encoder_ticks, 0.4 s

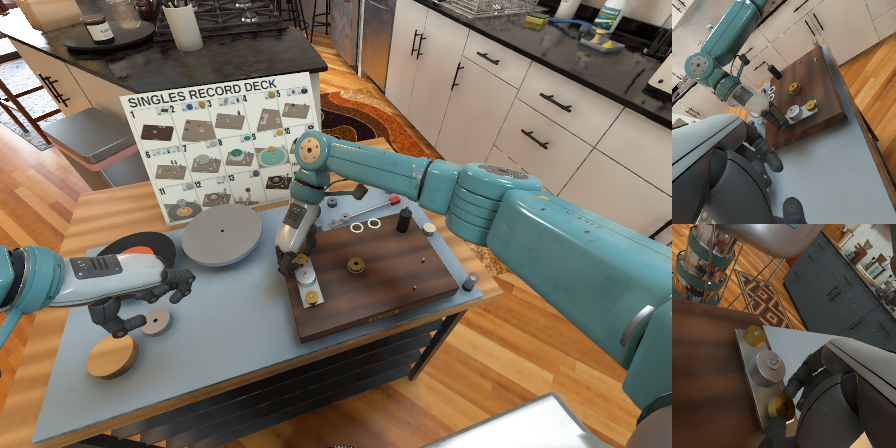R joints 73 16 -75 60 103 -85 -90, 485 -58 63, 0 0 -100, -63 78 0, 12, tips 18 27 106, 18 64 108, 6 44 74. L joints 51 55 -45 131 75 -72 -2, 387 152 173, 1 0 -100, -42 91 0, 19, tips 17 -23 106, 17 -70 108, 6 -44 74. Torso joints 308. Base. Head -18 49. Camera 143 -24 560, 63 -20 -75, -30 -95 0
2881,2226,1196,2729,3222,1086,1021,12,18,27,106,18,64,108,6,44,74,2631,2675,1539,3538,2902,1226,2023,19,17,-23,106,17,-70,108,6,-44,74,308,0,0,2048,1846,2601

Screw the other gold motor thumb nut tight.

2830,2383,1190,3002,3090,1367,1519,0,17,35,103,19,56,103,6,44,71,2629,2674,1537,3537,2900,1227,2021,19,17,-23,106,17,-71,108,6,-44,74,309,0,0,2048,1846,2601
